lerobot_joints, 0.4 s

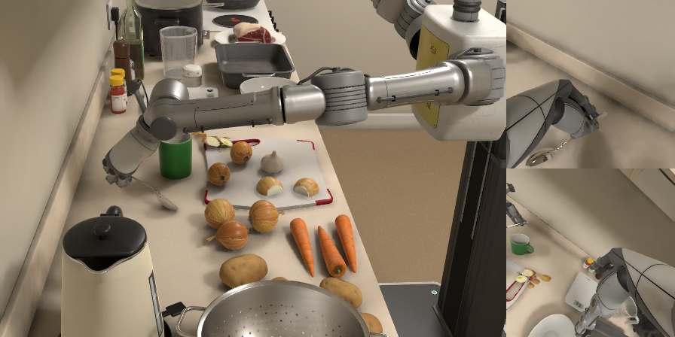R joints 105 67 -58 95 -93 96 -128, 582 -175 361, 0 0 -100, 100 0 0, 104, tips 9 -10 133, 25 112 135, 7 113 135, -11 113 131. L joints 86 49 -94 39 -63 49 -116, 879 272 67, 15 -65 -74, -66 -63 41, 0, tips 17 -42 134, 25 -58 136, 7 -55 135, -11 -52 131. Torso joints 668. Camera 700 1596 754, -8 -89 -46, -100 7 3
{"right_j1.pos": 104.9, "right_j2.pos": 67.1, "right_j3.pos": -57.7, "right_j4.pos": 95.0, "right_j5.pos": -93.5, "right_j6.pos": 95.9, "right_j7.pos": -128.5, "right_grip.pos": 100, "right_thumb_x.pos": 8.8, "right_thumb_y.pos": -10.0, "right_thumb_z.pos": 133.1, "right_index_x.pos": 24.9, "right_index_y.pos": 112.2, "right_index_z.pos": 134.9, "right_middle_x.pos": 6.5, "right_middle_y.pos": 112.7, "right_middle_z.pos": 135.3, "right_ring_x.pos": -11.4, "right_ring_y.pos": 113.1, "right_ring_z.pos": 131.3, "left_j1.pos": 85.7, "left_j2.pos": 48.8, "left_j3.pos": -94.1, "left_j4.pos": 39.0, "left_j5.pos": -62.8, "left_j6.pos": 48.9, "left_j7.pos": -116.1, "left_grip.pos": 0, "left_thumb_x.pos": 17.1, "left_thumb_y.pos": -41.7, "left_thumb_z.pos": 133.9, "left_index_x.pos": 25.3, "left_index_y.pos": -57.9, "left_index_z.pos": 135.8, "left_middle_x.pos": 7.0, "left_middle_y.pos": -54.9, "left_middle_z.pos": 135.0, "left_ring_x.pos": -11.4, "left_ring_y.pos": -52.5, "left_ring_z.pos": 130.9, "t1.pos": 668.1}

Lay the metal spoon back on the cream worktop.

{"right_j1.pos": 105.0, "right_j2.pos": 67.1, "right_j3.pos": -57.7, "right_j4.pos": 95.0, "right_j5.pos": -93.5, "right_j6.pos": 95.9, "right_j7.pos": -128.5, "right_grip.pos": 100, "right_thumb_x.pos": 8.8, "right_thumb_y.pos": -9.9, "right_thumb_z.pos": 133.1, "right_index_x.pos": 24.9, "right_index_y.pos": 112.2, "right_index_z.pos": 134.9, "right_middle_x.pos": 6.5, "right_middle_y.pos": 112.7, "right_middle_z.pos": 135.4, "right_ring_x.pos": -11.4, "right_ring_y.pos": 113.0, "right_ring_z.pos": 131.4, "left_j1.pos": 83.5, "left_j2.pos": 47.5, "left_j3.pos": -93.9, "left_j4.pos": 38.1, "left_j5.pos": -63.1, "left_j6.pos": 47.0, "left_j7.pos": -117.1, "left_grip.pos": 1, "left_thumb_x.pos": 14.1, "left_thumb_y.pos": -48.7, "left_thumb_z.pos": 131.9, "left_index_x.pos": 24.3, "left_index_y.pos": -52.8, "left_index_z.pos": 133.8, "left_middle_x.pos": 6.8, "left_middle_y.pos": -52.9, "left_middle_z.pos": 134.0, "left_ring_x.pos": -11.4, "left_ring_y.pos": -51.3, "left_ring_z.pos": 130.9, "t1.pos": 668.1}
